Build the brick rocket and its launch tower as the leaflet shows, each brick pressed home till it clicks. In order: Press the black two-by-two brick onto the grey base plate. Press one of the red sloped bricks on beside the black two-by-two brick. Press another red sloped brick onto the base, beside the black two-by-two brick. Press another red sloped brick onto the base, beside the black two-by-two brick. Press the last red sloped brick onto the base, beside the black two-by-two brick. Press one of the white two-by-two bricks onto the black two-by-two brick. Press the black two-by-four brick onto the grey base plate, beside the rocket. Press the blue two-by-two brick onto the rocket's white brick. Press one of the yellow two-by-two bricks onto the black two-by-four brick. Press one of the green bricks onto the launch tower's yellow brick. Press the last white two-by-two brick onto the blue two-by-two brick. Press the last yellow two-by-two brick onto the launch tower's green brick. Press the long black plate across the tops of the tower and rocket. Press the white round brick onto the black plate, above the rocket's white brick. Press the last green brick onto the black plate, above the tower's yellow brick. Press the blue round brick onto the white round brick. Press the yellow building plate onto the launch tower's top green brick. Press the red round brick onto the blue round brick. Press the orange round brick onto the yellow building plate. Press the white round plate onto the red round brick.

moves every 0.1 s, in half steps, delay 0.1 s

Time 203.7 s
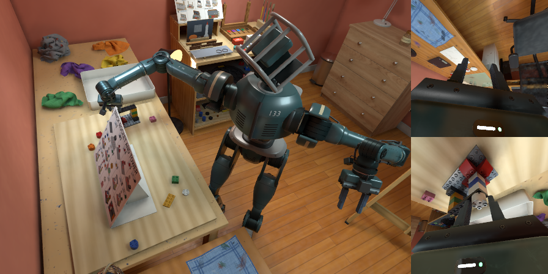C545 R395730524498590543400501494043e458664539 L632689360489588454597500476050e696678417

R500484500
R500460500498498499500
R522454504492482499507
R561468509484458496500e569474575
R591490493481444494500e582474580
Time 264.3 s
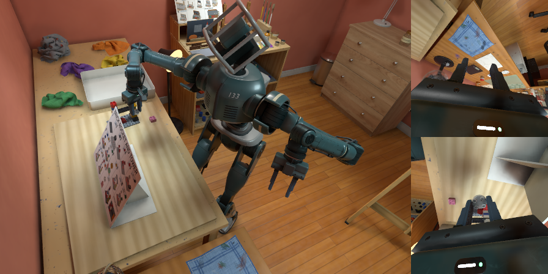C545 R429707494493600502434497425031e427667566 L575689375479588457589500455050e650678417

R424510571500518498500
R421512567498518498500
R421514563498516498500
R424516559499516496500
R431516550499514496500
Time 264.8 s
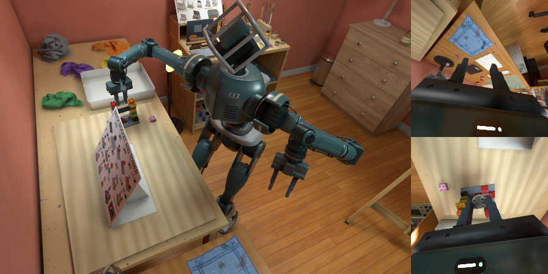C545 R408709513497600501422498437031e437668581 L575689375479588457589500455050e649678417

R445514540501512496500
R461514528501510496500
R482516513
R495518503
R500512500
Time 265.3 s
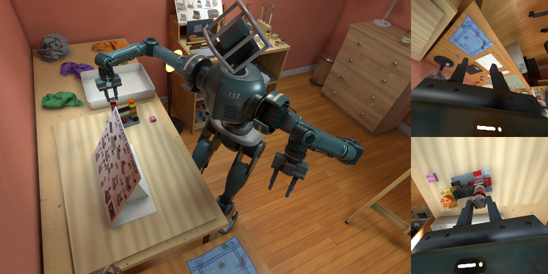C545 R395714522501600500416501445031e439667582 L575689375479588457590500455050e649678417

R500504498
hold
hold
R500502500
R500504502
R500506502
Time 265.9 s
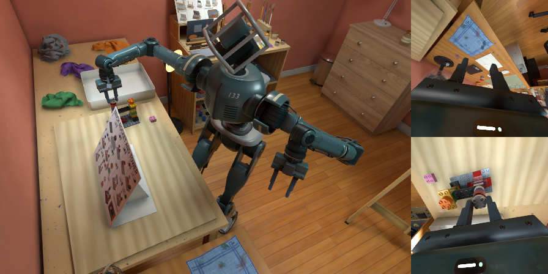C545 R395715522501600500416501445031e439667582 L575689375479588457590500455050e649678417

R500508500
R500508500
R500508500
R500510500
R500512500e500506502
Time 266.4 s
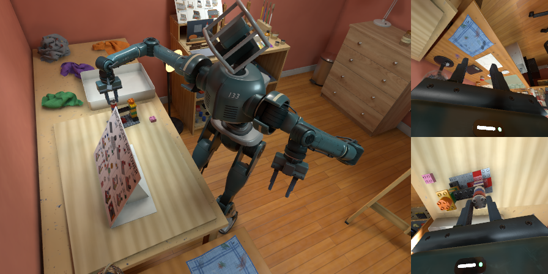C545 R395717522501600500416501445031e439667582 L575689375479588457590500455050e649678417

R502516500e500506502
R502518502502500498500e500504502
R502514502e500500502
Re500500502
R502508500500500498500
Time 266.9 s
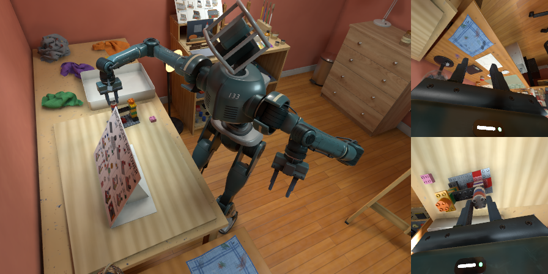C545 R395719522500600501416501445031e439668582 L575689375479588457590500455050e649678416

R500502500
hold
R500500500500500500500
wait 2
R500500500500500500512
hold
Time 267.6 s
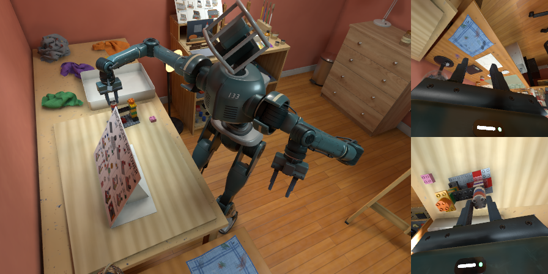C545 R395719522501600501416501445031e439668582 L575689375479588457590500455050e649678417

hold
hold
hold
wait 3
R500486500
R500464500
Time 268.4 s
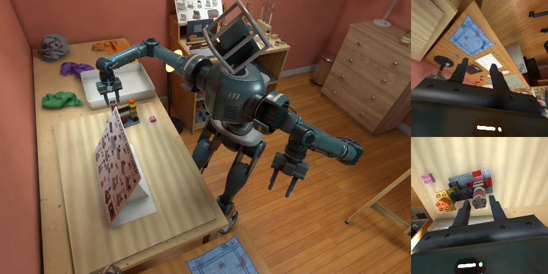C545 R395719522501600501416501445043e439668582 L575689375479588457590500455050e649678417

R504450499504488503507
R513448496509464507500
R519454495512448512500
R524460492512440514500
R526466490512438516500
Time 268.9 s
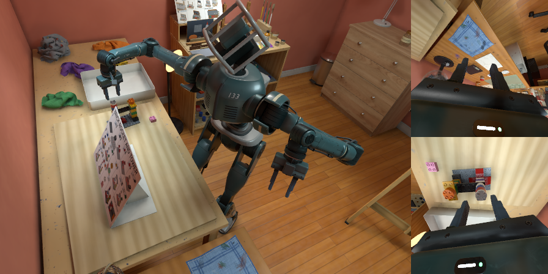C545 R397707522495600506431500428050e438668582 L575689375479588457590500455050e649678417

R524472490510440516500
R524474488507440517500
R524474488505440519500
R527474486503440519500e514506516
R527474484501442518500e517508519
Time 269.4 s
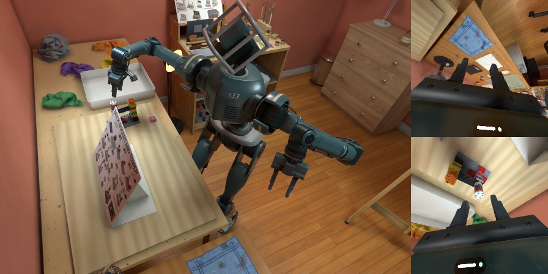C545 R404699518475597505482500402050e440667584 L575689375479588457590500455050e649678417

R529476482499440518500e523506524
R531476481497440518500e528506527
R531476481496444515500e530508525
R531476481494450513500e527512520
R529484482494460511500
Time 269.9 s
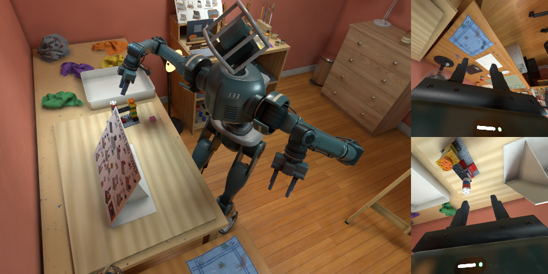C545 R412691513461591485537501407050e447669590 L575689375479588457590500455050e649678416

R527494486495474507500
R520500491497486504500
hold
hold
R500500500
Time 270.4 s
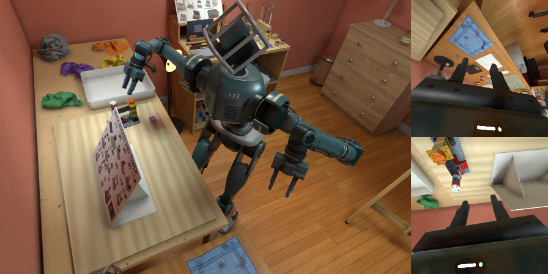C545 R418689510460588473557501418050e451671593 L575689375479588457590500455050e649678416

hold
hold
hold
hold
hold
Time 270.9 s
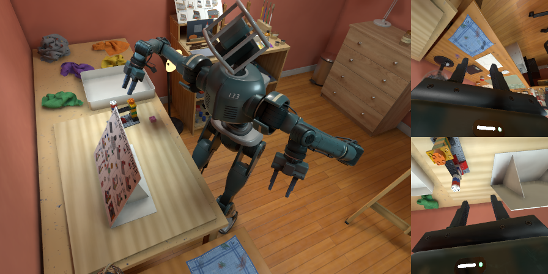C545 R418689510460588473557500418050e451671593 L575689375479588457590500455050e649678416

hold
hold
hold
hold
hold
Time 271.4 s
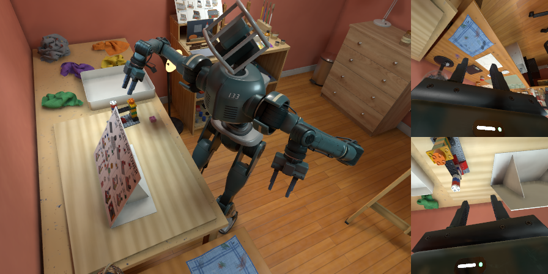C545 R418689510460588473557500418050e451671593 L575689375479588457590500455050e649678416

done
